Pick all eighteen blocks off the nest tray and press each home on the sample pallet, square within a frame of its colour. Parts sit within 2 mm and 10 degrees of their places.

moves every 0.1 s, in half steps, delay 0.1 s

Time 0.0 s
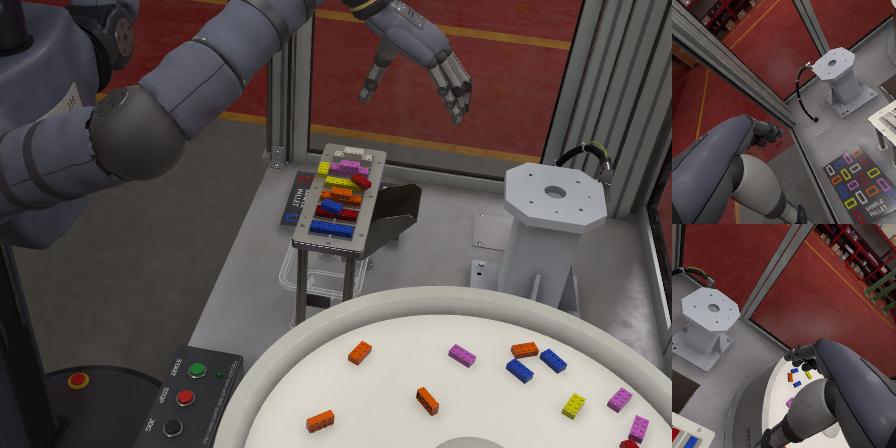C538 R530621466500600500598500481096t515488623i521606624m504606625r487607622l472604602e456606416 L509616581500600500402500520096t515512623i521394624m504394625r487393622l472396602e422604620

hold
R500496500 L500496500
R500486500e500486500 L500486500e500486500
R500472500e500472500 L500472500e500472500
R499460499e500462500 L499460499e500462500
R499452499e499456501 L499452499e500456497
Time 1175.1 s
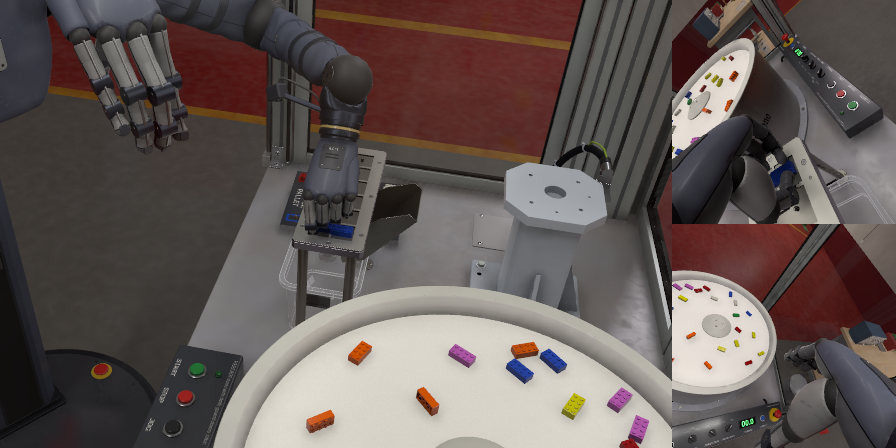C538 R461584395500600500567500426096t515488623i521606624m504606625r487607622l472604602e371569399 L503684479499600501519499598004t519468608i518443610m507455563r490457556l478458551e476646572

L490500502495500493500
L496494499499500499500
L501488496505500507500
L496494499501500501500
L490498502495498493500
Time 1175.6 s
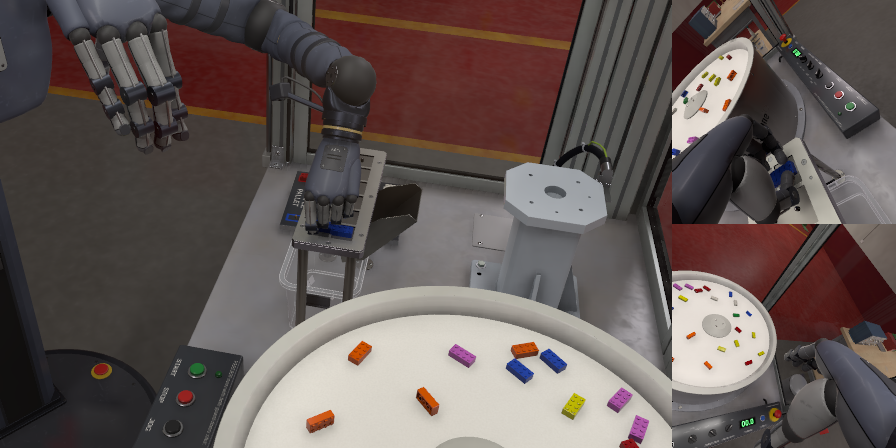C538 R461584395500600500567500426096t515488623i521606624m504606625r487607622l472604602e371569399 L503684479497600502519498598004t519468608i518443610m507455563r490457556l478458551e477646571

L494494500499498499500
L500486497505500507500
L496492499501500501500
L489498501495500493500
L494492500497500497500
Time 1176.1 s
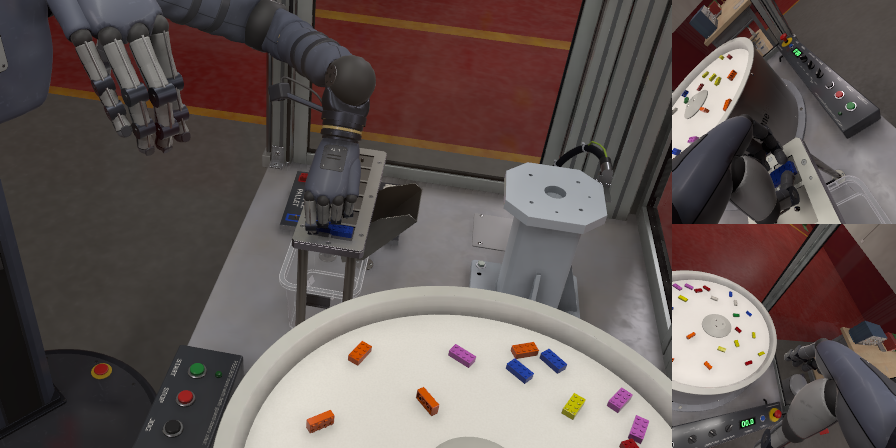C538 R461584395500600500567500426096t515488623i521606624m504606625r487607622l472604602e371569399 L503684479499600501519499598004t519468609i518443610m507455563r490457556l478458551e477646571

L500486497503500505500
L496492499501500501500
L489496501495500493500
L494492500499500499500
L500486497505500507500
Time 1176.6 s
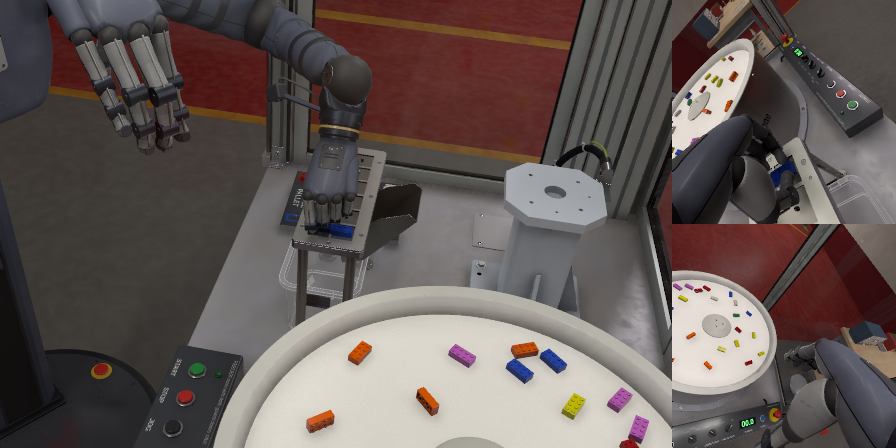C538 R461584395500600500567500426096t515488623i521606624m504606625r487607622l472604602e371569399 L503684479501600500519500598004t518468608i518443610m507455563r490457556l478458551e476646572

L496492499501500501500
L489496501497498492500
L494492500497498497500
L500486497502500507500
L496492499501500501500
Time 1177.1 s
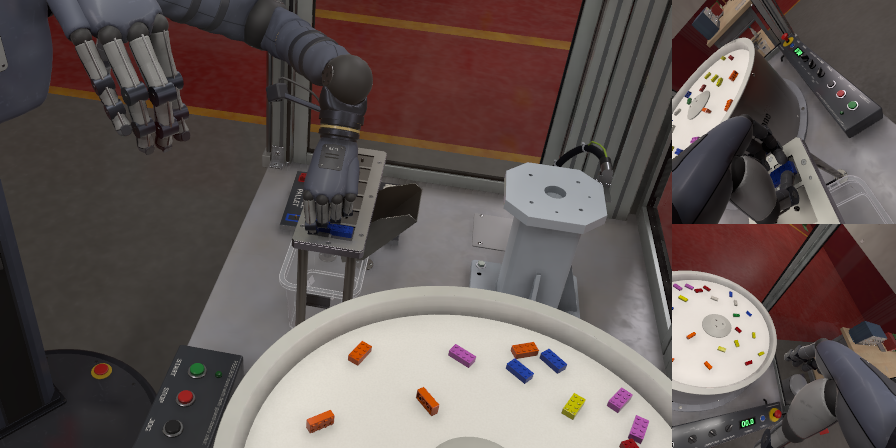C538 R461584395500600500567500426096t515488623i521606624m504606625r487607622l472604602e371569399 L503684479499600501519499598004t518468609i518443610m507455563r490457556l478458551e476646572

L489498501497500492500
L494492500500500497500
L500486497502500507500
L496492499500500503500
L489496501495500493500e498488517
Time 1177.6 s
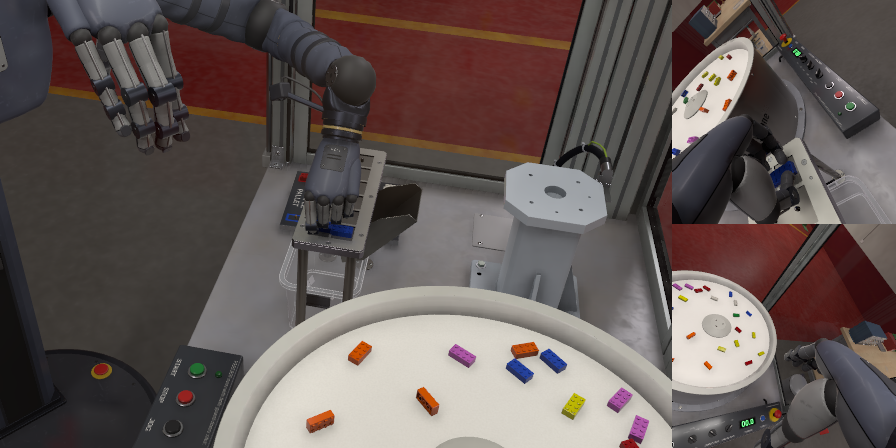C538 R461584395500600500567500426096t515488623i521606624m504606625r487607622l472604602e371569399 L503684479497600502519499598004t519468609i518443610m507455563r490457556l478458551e477646571

L494492500500500497500
L500486497503500505500
L500488497
L499492499497498497500
hold
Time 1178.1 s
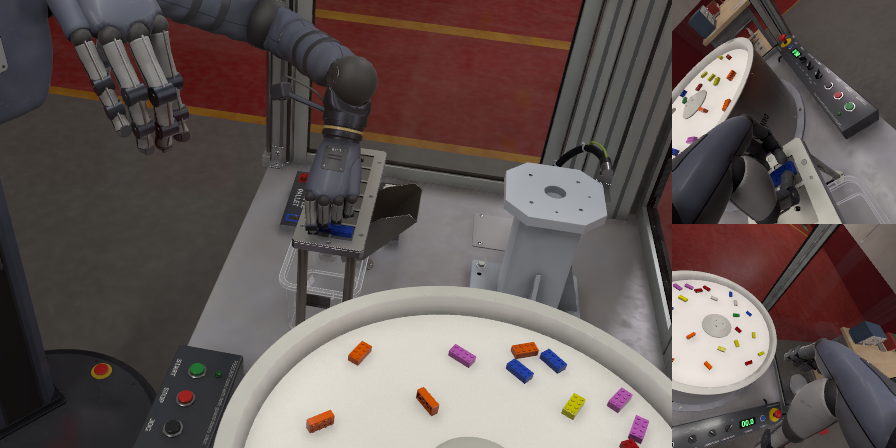C538 R461584395500600500567500426096t515488623i521606624m504606625r487607622l472604602e371569399 L503684479497600502519499598004t519468609i518443610m507455563r490457556l478458551e478645571

hold
hold
L499498499500500500500
hold
hold
hold
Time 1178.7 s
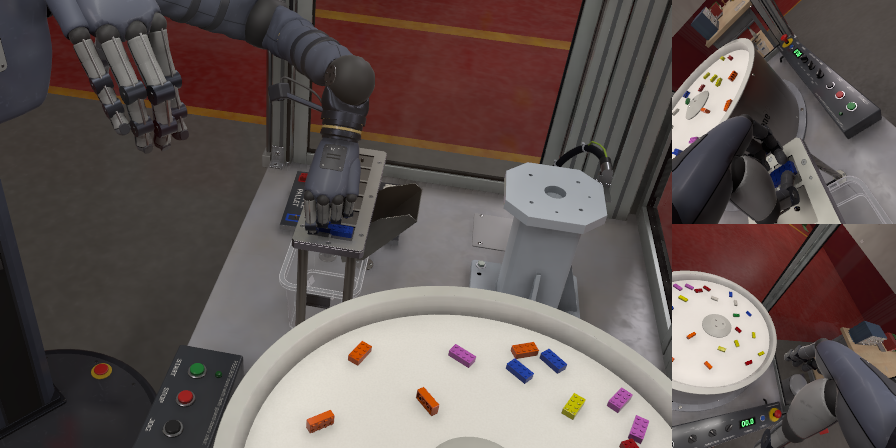C538 R461584395500600500567500426096t515488623i521606624m504606625r487607622l472604602e371569399 L503684479498600501519500598004t519468609i518443610m507455563r490457556l478458551e477645572

L499500499
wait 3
Lt504476485i505520484
Lt502488494i502511493
Lt500501500i501500500
Lt500502500i500498500
Lt500503500i500497500
Lt500504501i499495500
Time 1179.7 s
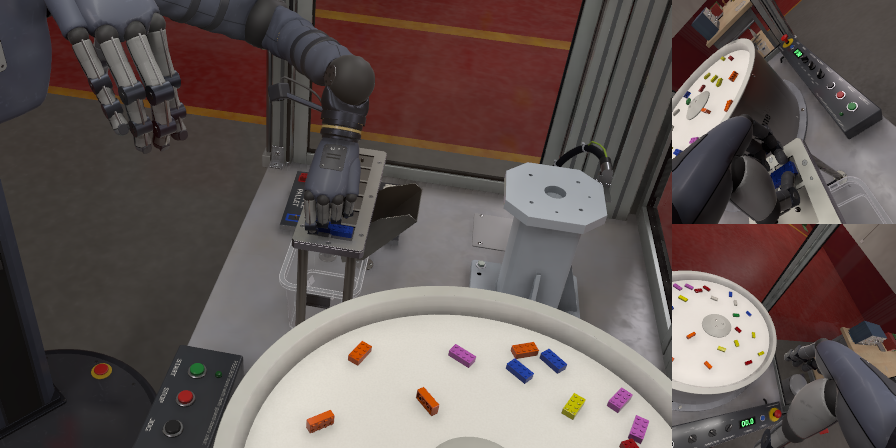C538 R461584395500600500567500426096t515488623i521606624m504606625r487607622l472604602e371569399 L503684478498600501519500598005t519469609i519443610m507455563r490457556l478458551e477645572

Lt500506500i499491499m500501503r500502502l500502502
Lt499501498i499494498m500501506r500502504l500501502
Li500497498m500500506r500502507l501502505
Lt499497498m500500506l501501503
Lm500500505r500500502l501502504
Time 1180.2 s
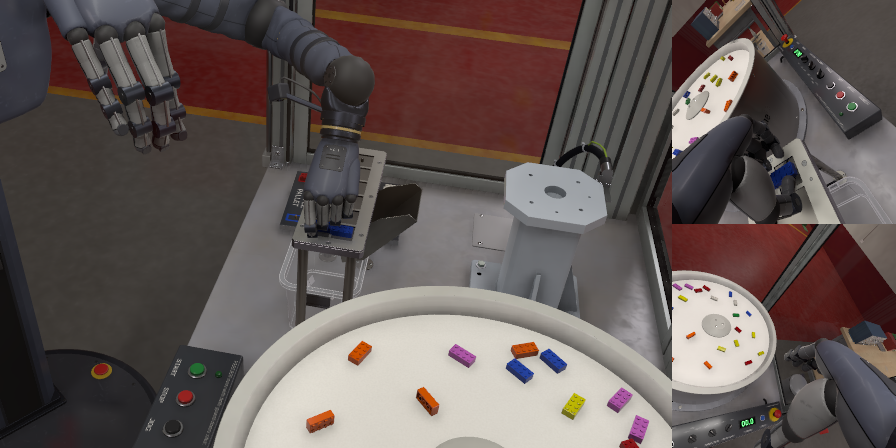C538 R461584395500600500567500426096t515488623i521606624m504606625r487607622l472604602e371569399 L503684478498600501519500598013t518473607i517434608m507456568r490459560l478459554e477645572

Li500501500m500501504r500500502l501501503
Lr500500502
L501502501501500499500r500500502l500500502
L506506503504500496500m500500501r500500502
L506510503497500497500l500500501
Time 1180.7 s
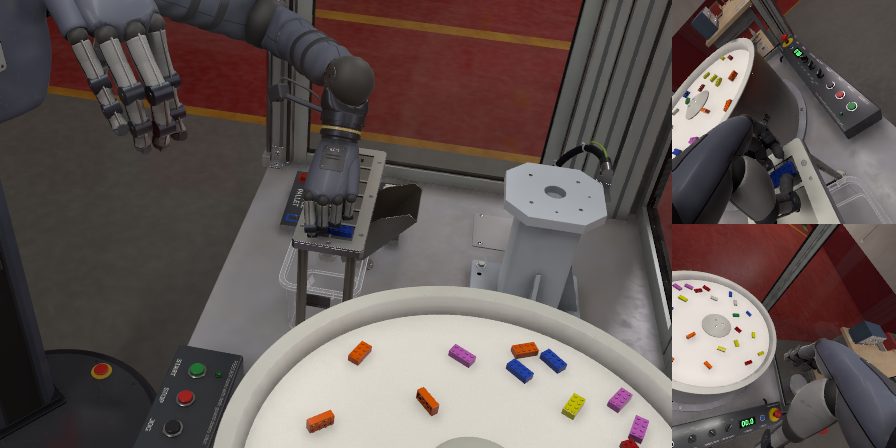C538 R461584395500600500567500426096t515488623i521606624m504606625r487607622l472604602e371569399 L503684479499600501519499598010t518471606i518435608m507457573r490459565l479461558e477645572

L503512503486500501500
L500510503485500502500
L500506503
L500506503
hold
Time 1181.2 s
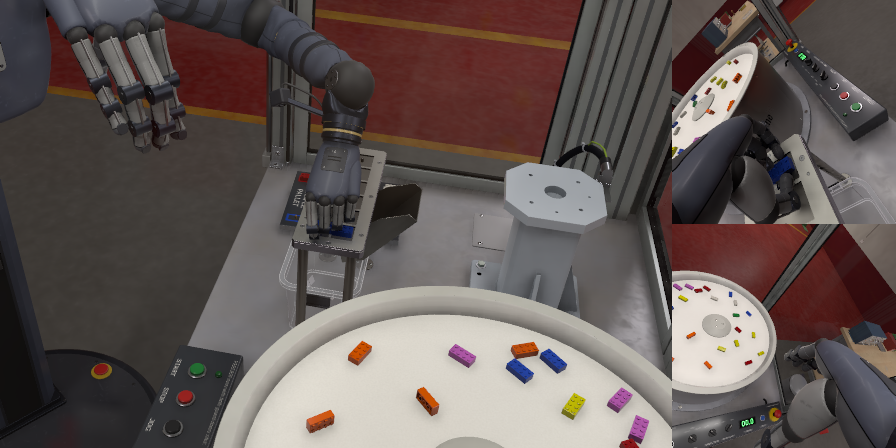C538 R460584395500600500567500426096t515488623i521606624m504606625r487607622l472604602e371569399 L504686479499600494519506598010t518471606i518435608m507457574r490459566l479461559e475646574

hold
hold
Lt500500501i500501500
Lt500495501i501505500
Lt500495500
Li500505500
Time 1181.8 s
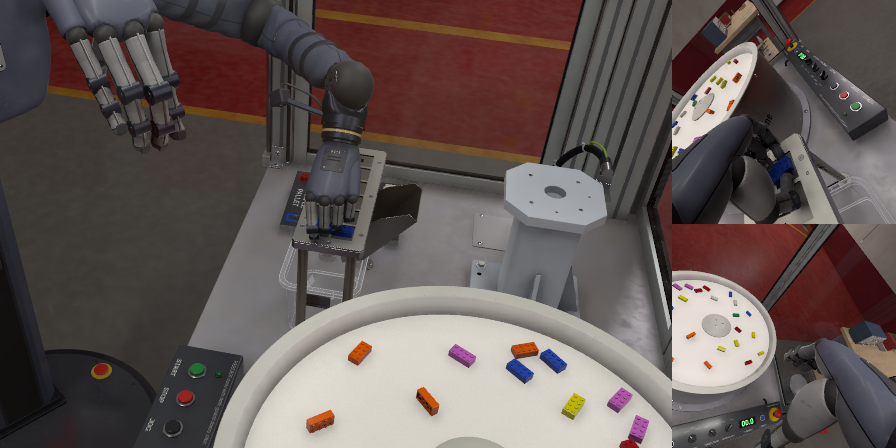C538 R460584395500600500567500426096t515488623i521606624m504606625r487607622l472604602e371569399 L504686479499600495519506598008t518470607i518437608m507457574r490459566l479461559e475646574

L501506499t499499500i499500500
Lt499495496i501508495m500500498r500500499l500500499
Lt501486492i503515490m500500497r500500497l501500497
Lt502481489i505520487m500500497
Lm500500497r500500497l501499497
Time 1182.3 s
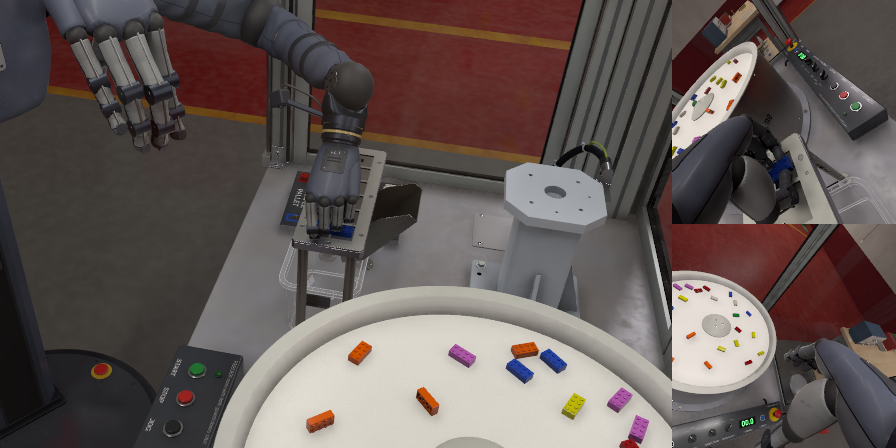C538 R460584395500600500567500426096t515488623i521606624m504606625r487607622l472604602e371569399 L504687479499600494519506598003t519467605i520440607m507457572r490459565l479461558e475646574

Lt501479488i501521487m500500497r500500497l501499497
Lm500500497
Lm500500497r500500497l500500498
hold
Lm500500497r500499497l500500498
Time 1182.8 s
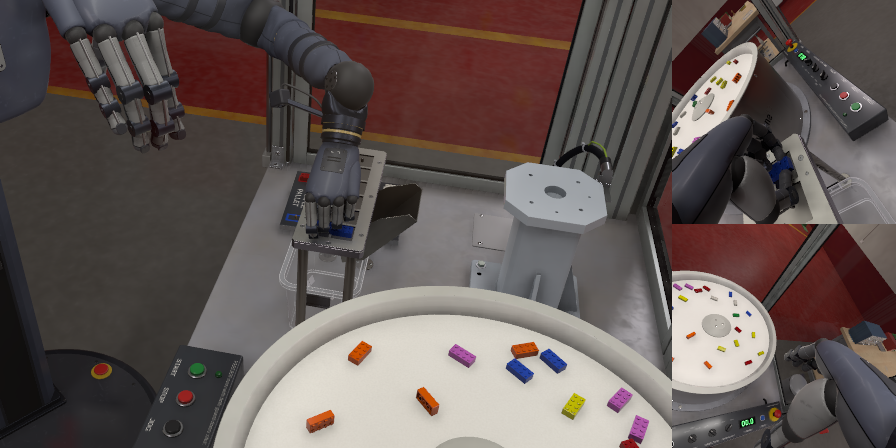C538 R460584395500600500567500426096t515488623i521606624m504606625r487607622l472604602e371569399 L504686479499600494519506598003t518467606i519440608m507457567r490459560l479460554e475646574

hold
L501504501503500500500
L503502500506500500500m500499498r500499498l500499499
L504500498507500501500
L508498497506500505500
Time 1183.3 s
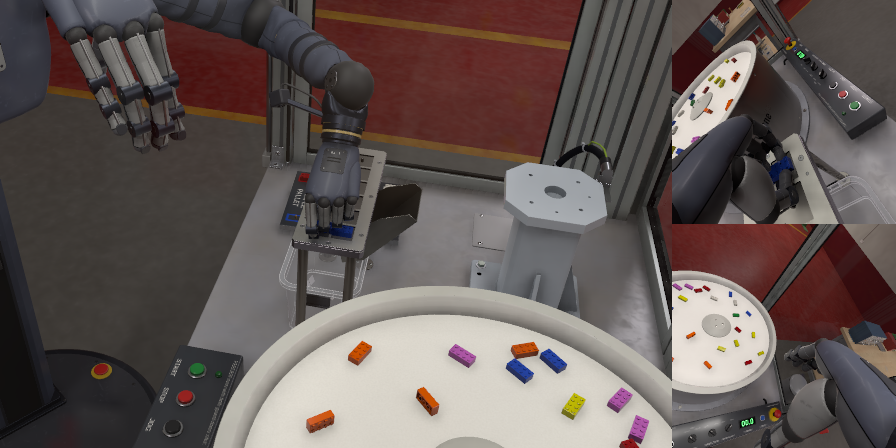C538 R460584395500600500567500426096t515488623i521606624m504606625r487607622l472604602e371569399 L504686479499600496519504598003t518467606i519440608m507456564r490458557l479460552e476646574

L504498498504500501500
L496502499505500488500m500499499r499499499l500499500
L497500500505500491500
L507496498507500507500
L504496498505500507500
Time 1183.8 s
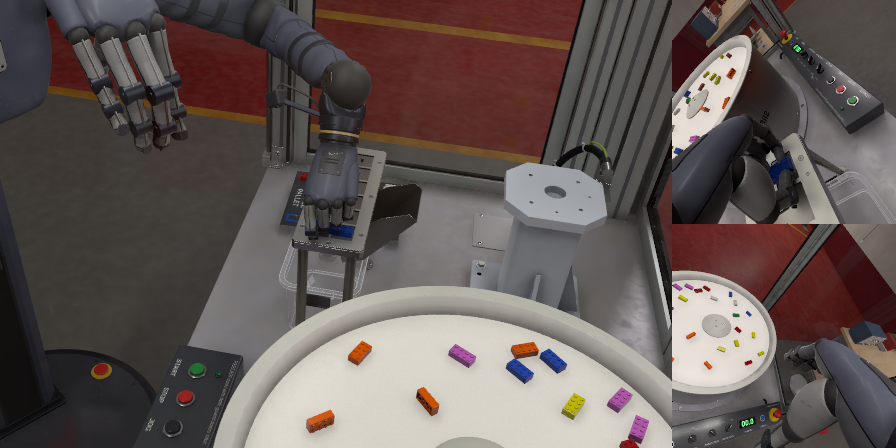C538 R461584395500600500567500426096t515488623i521606624m504606625r487607622l472604602e371569399 L504686479501600501519499598004t518467607i519441608m507455562r490457556l478458551e477645573

L497500500501500493500t502481488i503518487
L497498500t502479486i504520486
L506494500502500507500t502481487i503518487
L504494498502500507500t502480487i504519487
L497498500498498493500t502479486i504520486
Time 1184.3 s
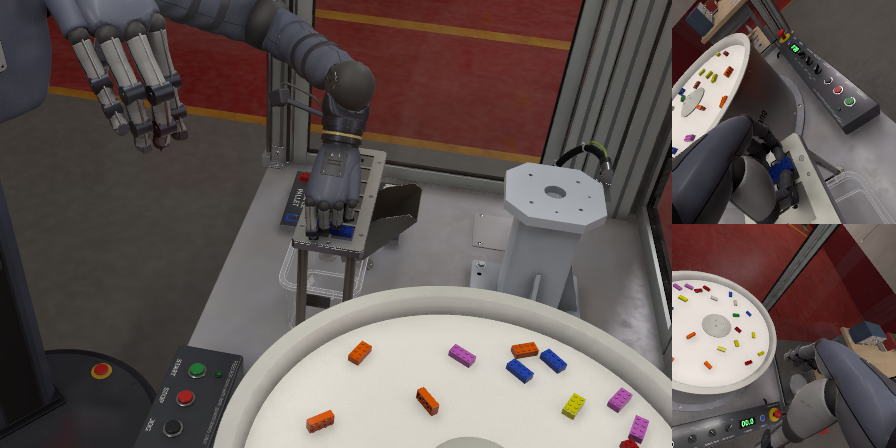C538 R461584395500600500567500426096t515488623i521606624m504606625r487607622l472604602e371569399 L504686479498600503519497598004t519467607i519441608m507455562r489457556l478458551e477645571

L497496500498498493500
L507492498502500507500
L506492500502500507500
L496496502500500492500
L497496500500500492500
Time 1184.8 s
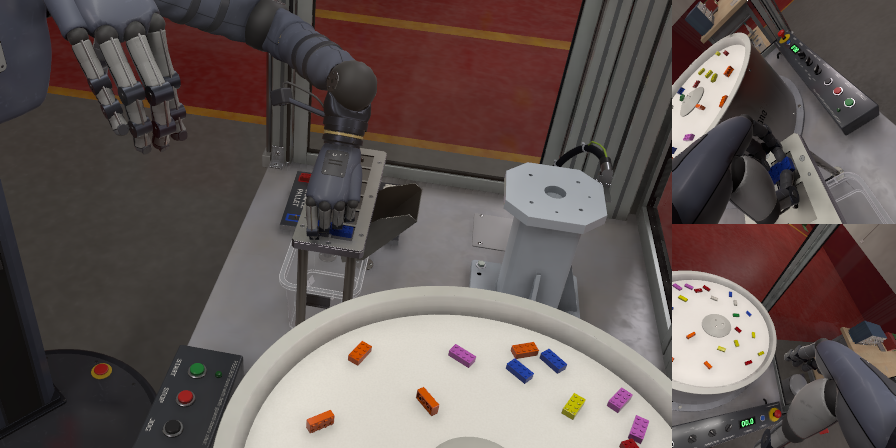C538 R461584395500600500567500426096t515488623i521606624m504606625r487607622l472604602e371569399 L504686479499600503519497598004t519467607i518441609m507455562r489457556l478458551e478646571

L506492500500500506500
L504492498
L496496502498498493500
L497494500498498493500
L506490500502500507500
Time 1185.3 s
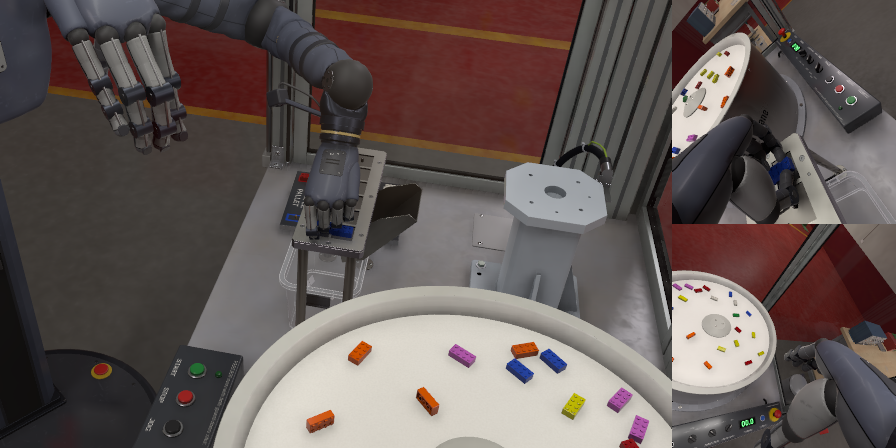C538 R461584395500600500567500426096t515488623i521606624m504606625r487607622l472604602e371569399 L504686479502600502519497598004t518467607i518441609m507455562r489457556l478458551e477645572

L504490498502500507500
L496494502500500492500
L497494500498500490500
L506490500500500506500
L504490498
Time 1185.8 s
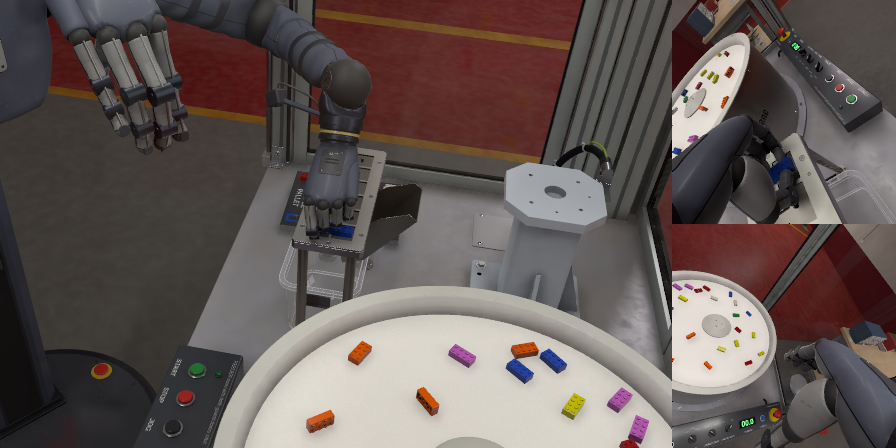C538 R461584395500600500567500426096t515488623i521606624m504606625r487607622l472604602e371569399 L504686479502600503519497598004t519467607i518441609m507455562r489457556l478458551e477645572

L494494500498498493500
L494496500498500493500
L504492498502500507500
L503492500502500507500
L494496500498500493500
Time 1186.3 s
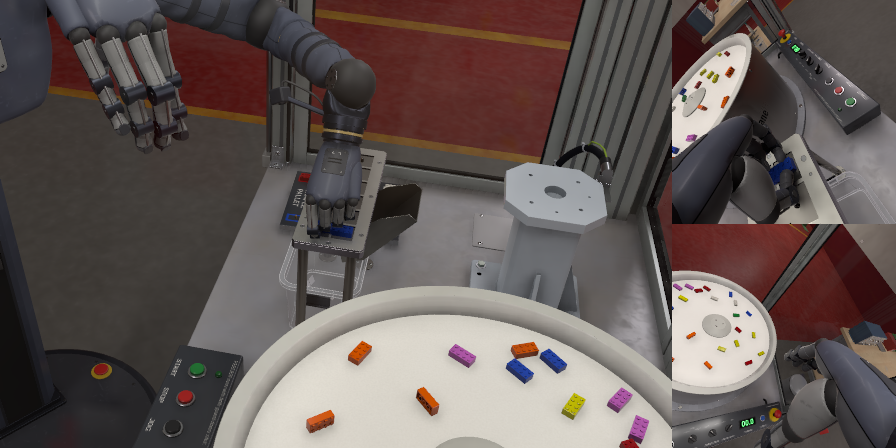C538 R461584395500600500567500426096t515488623i521606624m504606625r487607622l472604602e371569399 L504685479498600503519497598004t519467607i518441609m507455562r489457556l478458551e478645571

L494496500498500493500
L503494500502500507500
L503494500502500507500
L494498500498500493500
L494498500498500493500
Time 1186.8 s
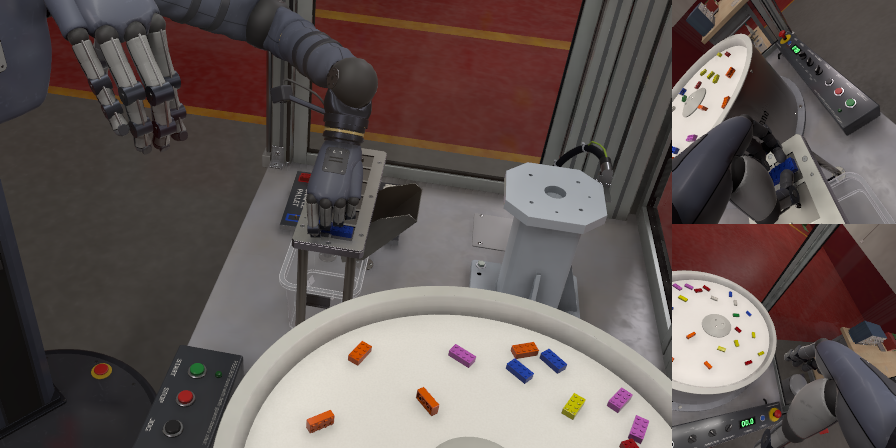C538 R461584395500600500567500426096t515488623i521606624m504606625r487607622l472604602e371569399 L504685479500600503519497598004t519467607i518441609m507455562r489457556l478458551e478645571

L503494500502500507500
L503494500502500507500
L493498502500500492500
L494498500500500492500
L503494500502500507500
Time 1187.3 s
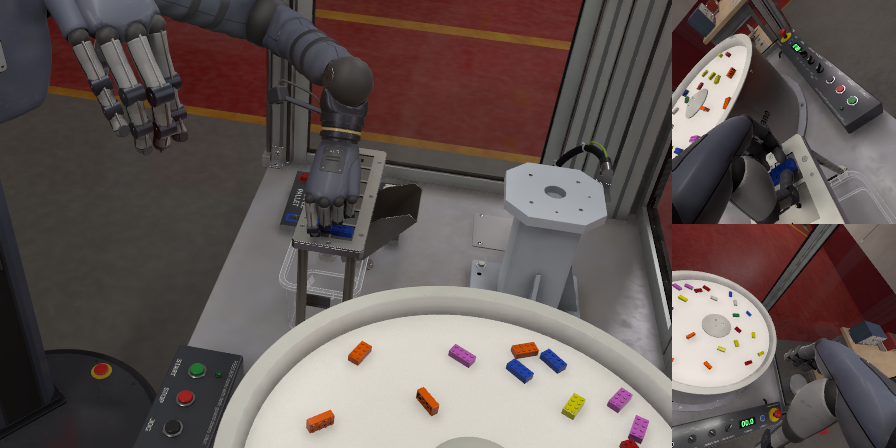C538 R461584394500600500567500426096t515488623i521606624m504606625r487607622l472604602e371569399 L504685479503600503519497598004t518467607i518441609m507455562r489457556l478458551e478644572

L503494500
L493498502498500493500
L496498502498500493500
L503494500502500507500
L503494500502500507500
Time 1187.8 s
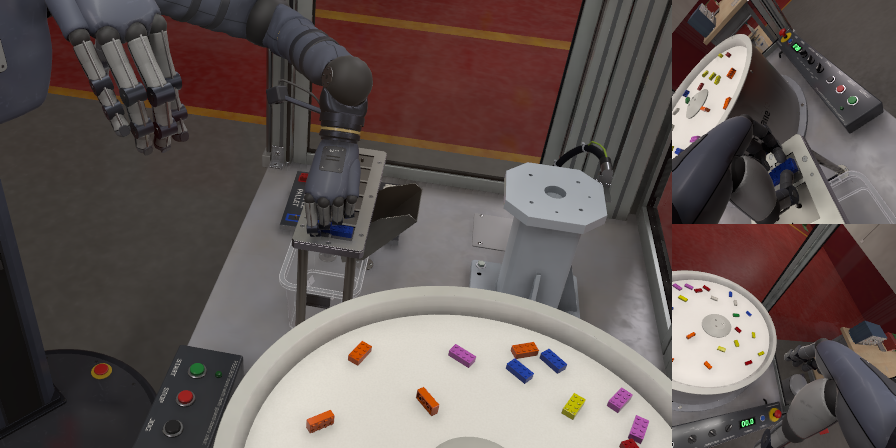C538 R461584395500600500567500426096t515488623i521606624m504606625r487607622l472604602e371569399 L504684479501600503519497598004t519467608i518441609m507455562r489457556l478458551e478644572

L493498502498500493500
L496496502498500493500
L503492500502500507500
L503492500502500507500
L493496502498500493500
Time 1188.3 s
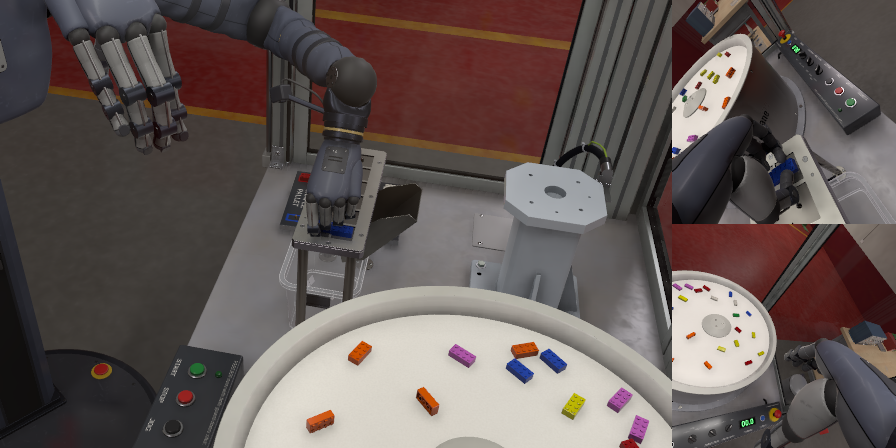C538 R461584395500600500567500426096t515488623i521606624m504606625r487607622l472604602e371569399 L504684479498600504519497598004t519467608i518441609m507455562r489457556l478458551e478645571

L492498503498500490500
L496496502500500500500
L499494501
L499494501500500503500
hold
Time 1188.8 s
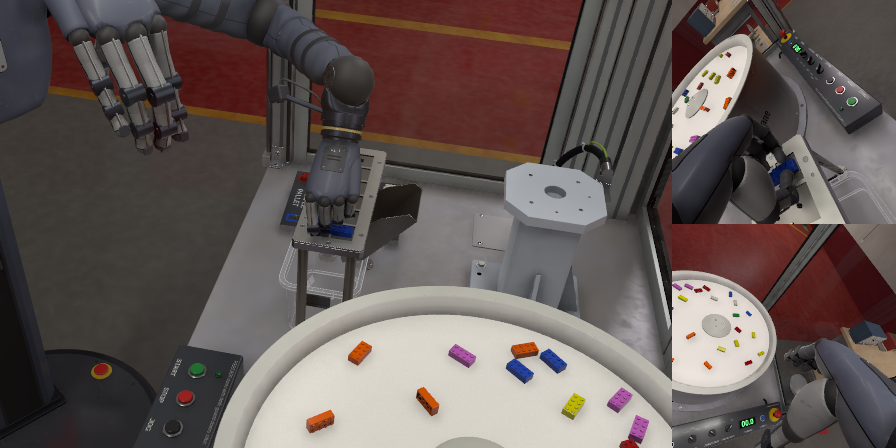C538 R461584394500600500567500426096t515488623i521606624m504606625r487607622l472604602e371569399 L504684479501600503519497598004t519467608i518441609m507455562r489457556l478458551e478644572

hold
L499498501
hold
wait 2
L499500501
hold
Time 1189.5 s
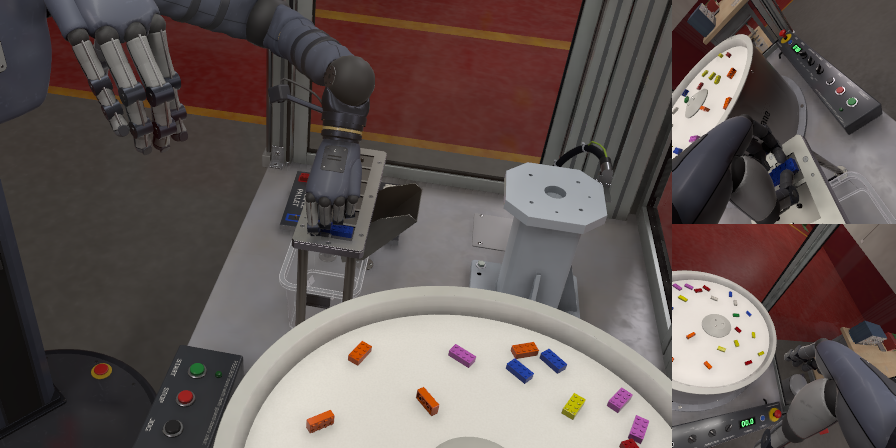C538 R461584395500600500567500426096t515488623i521606624m504606625r487607622l472604602e371569399 L504684479501600503519497598004t519467608i518441609m507455562r489457556l478458551e478644571

hold
hold
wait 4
L500500500
Lt501488493i502511493
Lt500499500i500501500
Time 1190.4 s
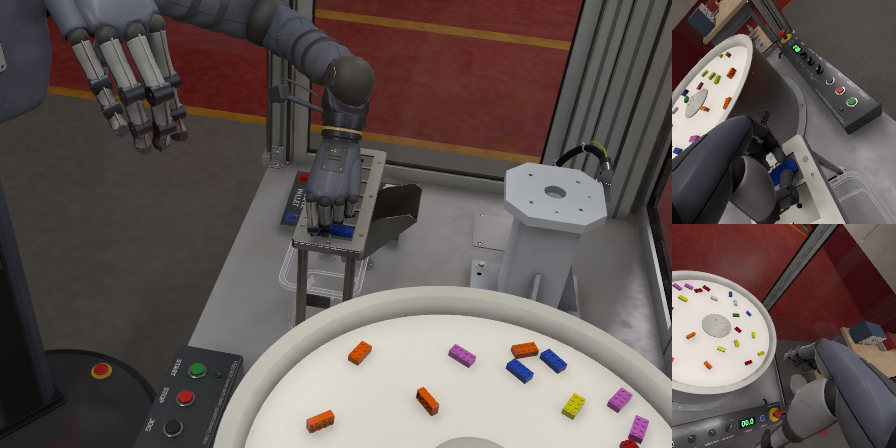C538 R461584395500600500567500426096t515488623i521606624m504606625r487607622l472604602e371569399 L504684479501600503519497598004t519467608i518441609m507455562r489457556l478458551e478644571

Lt500502500i500499500
Lt500503500i500497500
Lt500504500i499495500
Lt500504500i499494500m500501503r500501502l500501501
Lt500502499i500496499m500501506r501503503l500500503
